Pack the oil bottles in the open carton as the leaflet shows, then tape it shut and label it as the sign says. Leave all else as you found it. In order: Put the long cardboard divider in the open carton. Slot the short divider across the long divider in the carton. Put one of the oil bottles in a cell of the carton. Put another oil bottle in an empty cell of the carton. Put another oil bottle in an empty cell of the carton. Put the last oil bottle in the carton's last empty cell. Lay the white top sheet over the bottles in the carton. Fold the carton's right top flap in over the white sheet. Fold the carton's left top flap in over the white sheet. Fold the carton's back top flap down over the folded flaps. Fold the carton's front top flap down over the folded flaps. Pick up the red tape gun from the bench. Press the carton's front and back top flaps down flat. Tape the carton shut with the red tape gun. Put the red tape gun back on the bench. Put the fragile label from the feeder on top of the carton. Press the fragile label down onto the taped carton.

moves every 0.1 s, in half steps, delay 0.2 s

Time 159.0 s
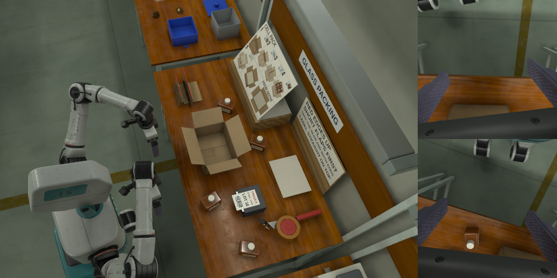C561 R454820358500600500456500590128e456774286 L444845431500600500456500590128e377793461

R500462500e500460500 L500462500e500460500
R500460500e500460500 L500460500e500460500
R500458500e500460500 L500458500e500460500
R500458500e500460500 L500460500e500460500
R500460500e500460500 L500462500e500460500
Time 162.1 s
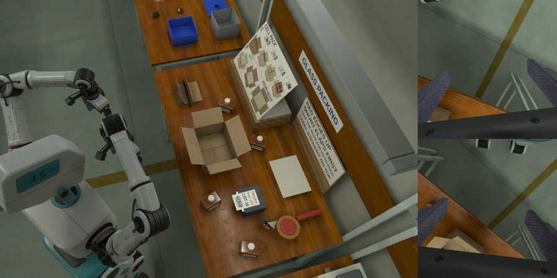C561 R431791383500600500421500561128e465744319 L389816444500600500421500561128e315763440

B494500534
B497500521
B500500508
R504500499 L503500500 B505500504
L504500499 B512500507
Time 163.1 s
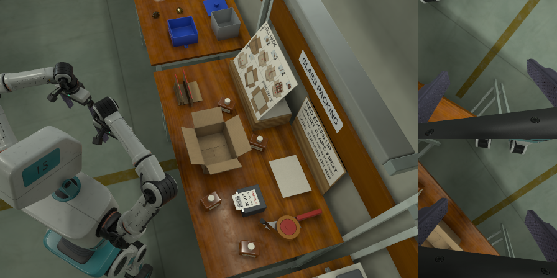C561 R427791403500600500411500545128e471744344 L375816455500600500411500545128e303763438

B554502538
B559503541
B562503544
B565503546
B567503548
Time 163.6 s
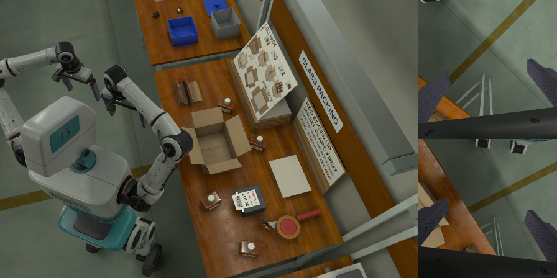C561 R429791440500600500405500531128e482744386 L370816483500600500405500531128e301763454

B569503548
B569503549
B569503548
B567503547
L499500498 B565503546
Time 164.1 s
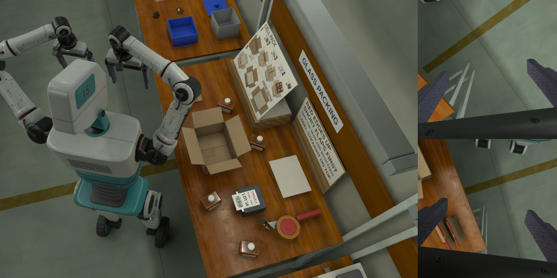C561 R425791484500600500401500512128e487744440 L358816515500600500401500512128e296763473

B561502544
B557502540
B552502536
B546502533
B540501529
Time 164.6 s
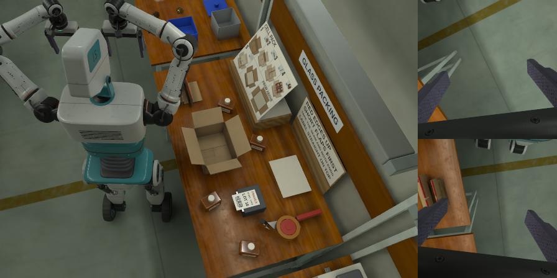C561 R416791516500600500400500498128e482744488 L345816538500600500400500498128e289763489

B533500523
B526500518
L502498499 B518500513
B510500507
L502500499
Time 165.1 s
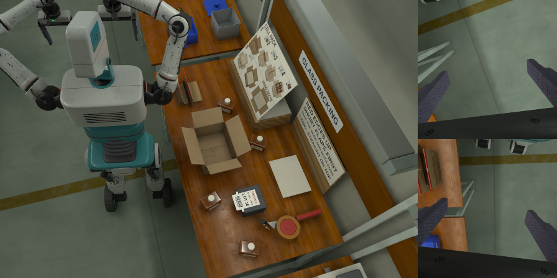C561 R408791535500600500401500489128e477744512 L336816550500600500401500489128e285763497

B500500495
B499500488
L500500500 B500500482
B500500476
B500500469
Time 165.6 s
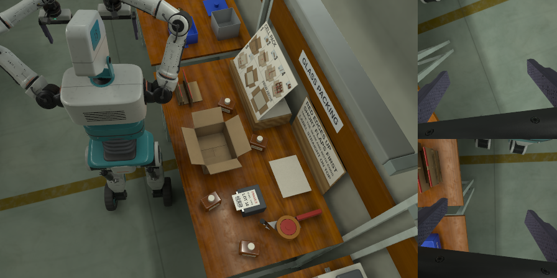C561 R411791534500600500400500493128e478744510 L340816553500600500400500493128e286763501

R502500499 B499500463
L503500500 B499500457
B499500452
B500500447
B499500442
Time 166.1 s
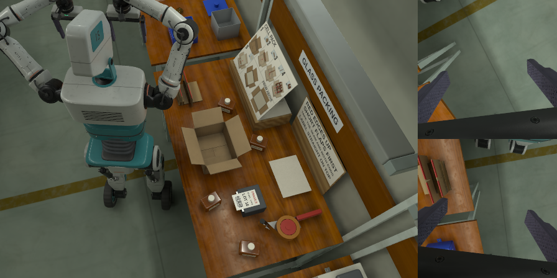C561 R423791531500600500400500509128e485744497 L356816560500600500400500509128e294763517

R503500500 B499500437
B499500433
B499501429
L501500502 B498501426
B498500423
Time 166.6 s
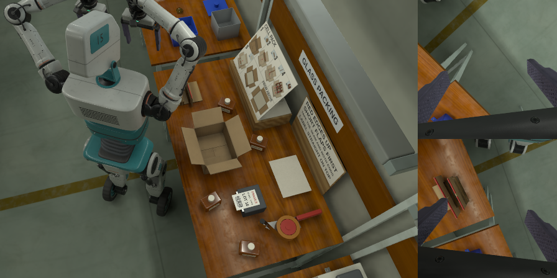C561 R441791522500600500406500534128e492744474 L383816568500600500406500534128e311763540

B499500421
B499500419
B499500418
B499500418
B498500417
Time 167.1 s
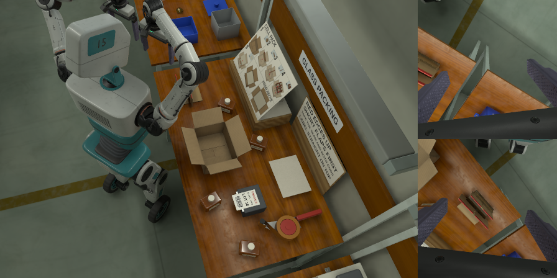C561 R458791505500600500421500562128e492744444 L417816566500600500421500562128e340762562

B498500417
B499500418
B499500420
B498500422
B498500424
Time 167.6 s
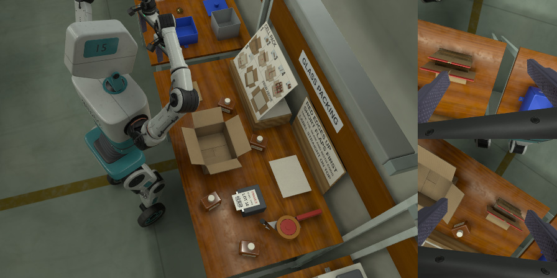C561 R469791483500600500444500583128e482744414 L449816554500600500444500583128e375762574

B499500427
B499500430
B499500434
B499500438
B499500443
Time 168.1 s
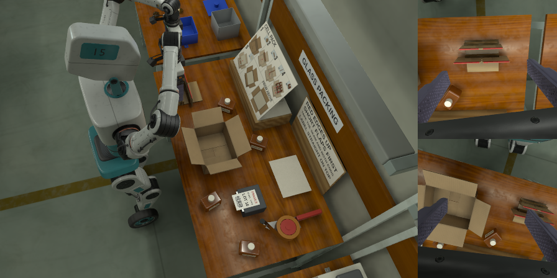C561 R472791464500600500467500594128e466744392 L471816538500600500467500594128e407762576

B499500448
L498500501 B499500453
R498500501 B499500459
B499500465
B500500471
